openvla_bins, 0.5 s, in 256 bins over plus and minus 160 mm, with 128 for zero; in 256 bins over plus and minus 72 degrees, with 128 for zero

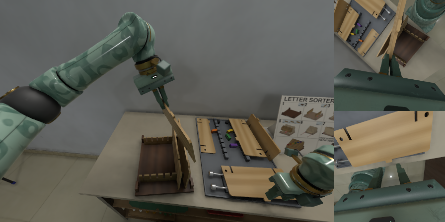R 372 286 390, 0 78 63, 100 4 -4, 38. L -9 -23 399, 32 77 55, -89 44 -11, 5. Base. Head 0 39. Camera 1340, 0 -78 -63

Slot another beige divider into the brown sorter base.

128 128 128 128 128 128 89 128 159 164 125 140 160 0 128 128 128 128 128
